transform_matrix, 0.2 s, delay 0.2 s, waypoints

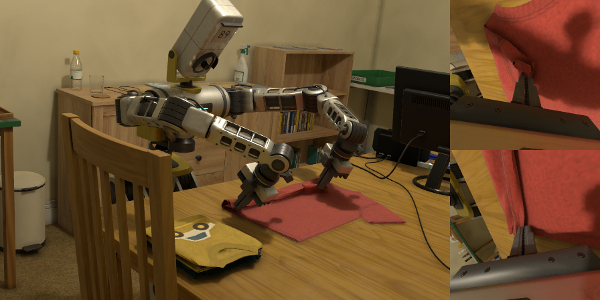R 443 -121 777, -60 -2 -80, 80 2 -60, 2. L 473 216 788, -44 -1 -90, 84 -36 -40, 4. Base. Camera 1417 -1162 1302, -69 68 -25, 69 72 8
right matrix: -0.026 0.799 -0.601 0.443 1.000 0.021 -0.016 -0.121 0.000 -0.601 -0.799 0.777; gripper: 0.002
left matrix: 0.316 0.843 -0.435 0.473 0.935 -0.356 -0.011 0.216 -0.164 -0.403 -0.900 0.788; gripper: 0.004
base: 0.000 0.000 0.000

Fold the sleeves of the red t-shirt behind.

right matrix: -0.026 0.786 -0.618 0.450 1.000 0.019 -0.019 -0.121 -0.003 -0.618 -0.786 0.777; gripper: 0.005
left matrix: 0.324 0.833 -0.448 0.482 0.929 -0.369 -0.014 0.216 -0.177 -0.412 -0.894 0.787; gripper: 0.006
